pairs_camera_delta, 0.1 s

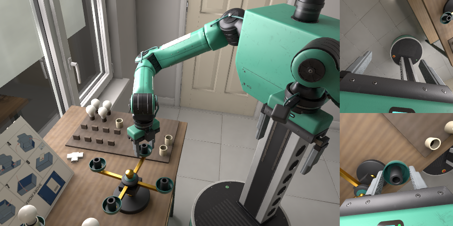R -95 137 984, -4 80 60, 75 -38 54, 57. L 244 80 570, -4 80 60, -54 -52 66, 110. Base. Camera 840, 4 -80 -60

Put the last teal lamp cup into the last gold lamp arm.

R: position x=-1 y=+0 z=+1 grip=+11 | L: position x=+0 y=+0 z=+0 rotation rx=+0.0 ry=+0.0 rz=-0.1 | base forward=+0 left=+0 turn_left=+0.0
